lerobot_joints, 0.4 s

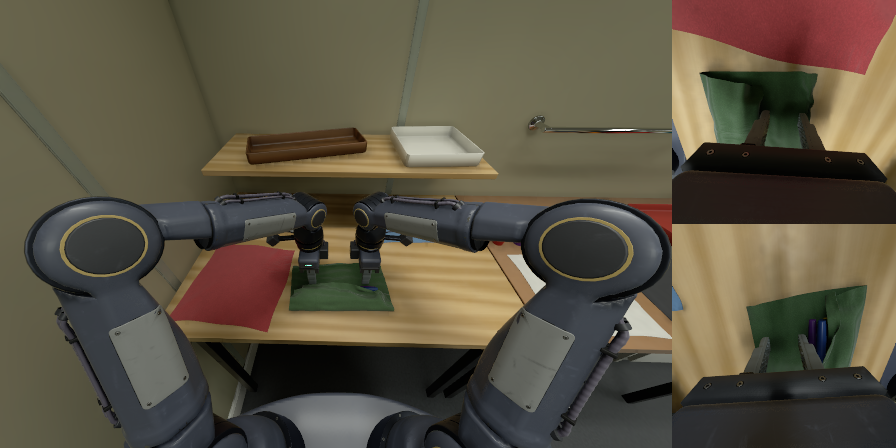R joints -16 28 12 99 -26 65 -50, 433 -81 24, 0 0 -100, -100 0 0, 40. L joints -18 30 11 97 -25 66 -49, 434 64 22, 0 0 -100, 100 0 0, 40. Torso joints 310. Base. Head 0 42. Camera 56 0 550, 74 0 -67, 0 -100 0
{"right_j1.pos": -15.9, "right_j2.pos": 27.8, "right_j3.pos": 11.6, "right_j4.pos": 98.8, "right_j5.pos": -25.7, "right_j6.pos": 65.4, "right_j7.pos": -50.3, "right_grip.pos": 37, "left_j1.pos": -18.5, "left_j2.pos": 29.8, "left_j3.pos": 10.9, "left_j4.pos": 97.3, "left_j5.pos": -25.5, "left_j6.pos": 65.7, "left_j7.pos": -48.6, "left_grip.pos": 37, "t1.pos": 309.7, "forward.pos": 0.0, "left.pos": 0.0, "turn_left.pos": 0.0, "pan.pos": -0.1, "tilt.pos": 42.1}

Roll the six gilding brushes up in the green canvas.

{"right_j1.pos": -16.9, "right_j2.pos": 26.8, "right_j3.pos": 12.3, "right_j4.pos": 96.8, "right_j5.pos": -24.9, "right_j6.pos": 68.6, "right_j7.pos": -50.2, "right_grip.pos": 37, "left_j1.pos": -17.5, "left_j2.pos": 30.4, "left_j3.pos": 10.8, "left_j4.pos": 94.6, "left_j5.pos": -25.4, "left_j6.pos": 67.3, "left_j7.pos": -50.5, "left_grip.pos": 37, "t1.pos": 309.7, "forward.pos": 0.2, "left.pos": 0.2, "turn_left.pos": 0.0, "pan.pos": -0.1, "tilt.pos": 42.2}
